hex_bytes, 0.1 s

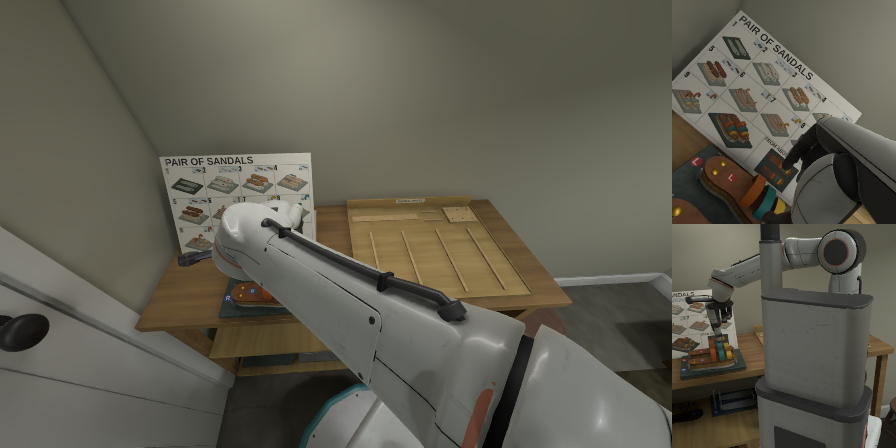R -152 460 362, 0 99 17, -15 -17 97, 44, tips 21 22 176, 21 112 178, 8 62 105, -14 57 94, -30 55 84. Base. Head 43 46. Camera 1386, 0 72 69, 100 0 0

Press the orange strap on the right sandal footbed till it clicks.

7977BC7D87737CA760AAC800800800800800800800800800800800800800800800800800800800800
